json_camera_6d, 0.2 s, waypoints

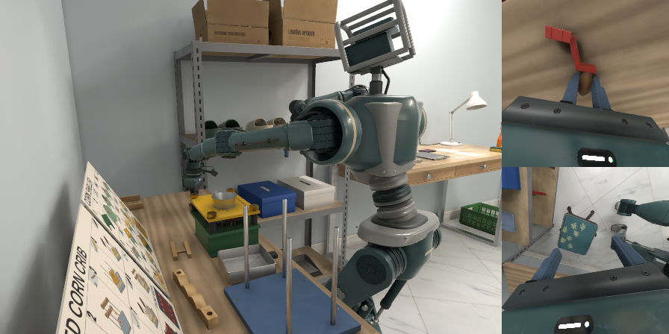R 203 -50 1407, 2 97 23, 83 11 -55, 94. L -230 155 1332, 1 98 22, -11 22 -97, 23. Base. Camera 455, -2 -98 -22
{"right": {"position": [0.203, -0.050, 1.407], "rotation": [0.563, -0.197, 0.802, 0.826, 0.111, -0.553], "gripper": 0.094}, "left": {"position": [-0.230, 0.155, 1.332], "rotation": [0.994, 0.013, -0.113, -0.113, 0.221, -0.969], "gripper": 0.023}, "base": [0.000, 0.000, 0.000]}

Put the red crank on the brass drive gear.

{"right": {"position": [0.203, -0.050, 1.407], "rotation": [0.563, -0.197, 0.802, 0.826, 0.111, -0.553], "gripper": 0.094}, "left": {"position": [-0.229, 0.129, 1.325], "rotation": [0.997, -0.008, -0.082, -0.078, 0.231, -0.970], "gripper": 0.000}, "base": [0.000, 0.000, 0.000]}
